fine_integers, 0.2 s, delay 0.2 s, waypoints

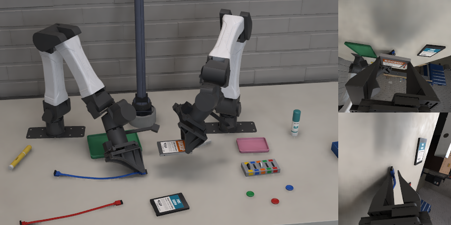R 308 -6 17, 65 29 -70, 59 39 71, 17. L 292 136 101, 7 -63 -78, 99 11 0, 69. Camera 1703 4 1104, -85 5 -53, 5 100 0
30831,-593,1736,12582,22031,8600,1651,29213,13571,10059,17162,19082,-6082,6881

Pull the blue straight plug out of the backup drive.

30753,-518,1907,12583,22027,8663,1651,29131,13530,10078,17019,19226,-6168,5944
